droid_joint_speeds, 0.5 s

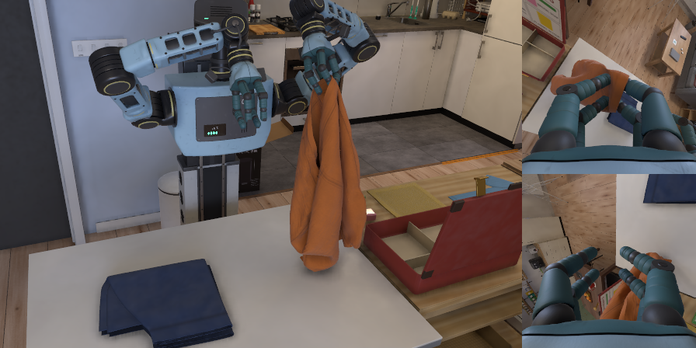R joints 131 26 -83 103 93 -97 -103, 454 -44 1280, 64 0 -77, -77 0 -64, 29, tips 18 -23 131, 19 22 131, -19 23 131, -19 -23 131. L joints 152 42 -99 104 -73 93 5, 440 150 1336, 64 0 -77, 44 -82 37, 0, tips 18 9 129, 19 -4 127, -19 -6 128, -19 6 128. Torso joints 697. Base. Camera 1398 -405 1677, -82 34 -47, 36 93 4

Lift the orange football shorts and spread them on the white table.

[0.00, 0.00, 0.00, 0.00, 0.00, 0.00, 0.00, 0.62, 0.000, -0.011, 0.000, 0.000, 0.010, 0.000, 0.000, 0.010, 0.000, 0.000, -0.010, 0.000, 0.00, 0.00, 0.00, 0.00, 0.00, 0.00, 0.00, 1.00, 0.000, 0.000, 0.000, 0.000, 0.002, -0.001, 0.000, 0.000, 0.000, 0.000, 0.000, 0.000, 0.000, 0.000, 0.000, 0.000]
